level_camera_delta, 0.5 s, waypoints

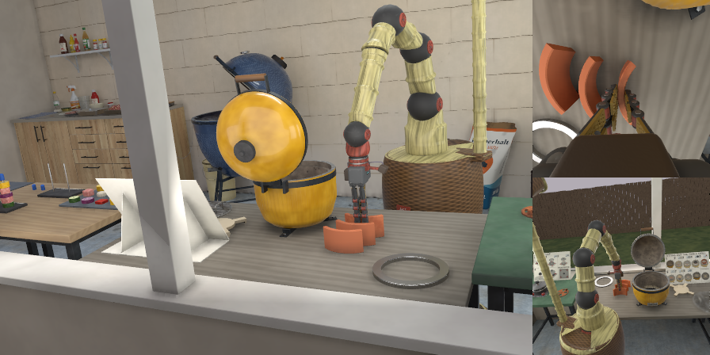R 254 598 1681, 0 100 0, 42 0 91, 13. Base. Camera 671, -3 25 97, 99 11 0

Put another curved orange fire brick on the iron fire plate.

R477334527500446499488
